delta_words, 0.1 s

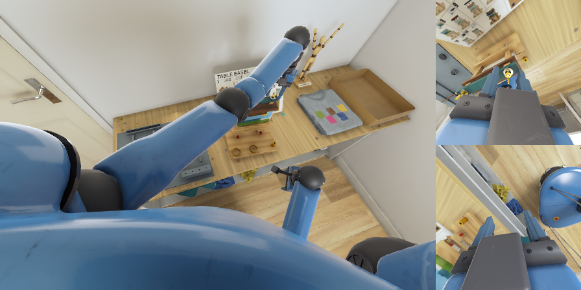R 309 704 205, 8 97 24, -22 25 -94, 66. L 247 501 531, 0 100 0, 88 0 -48, 41. Base. Camera 1558, 0 88 48, 100 0 0

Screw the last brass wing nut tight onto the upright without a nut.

R right 0 L right 0 ccw 27 B500500500
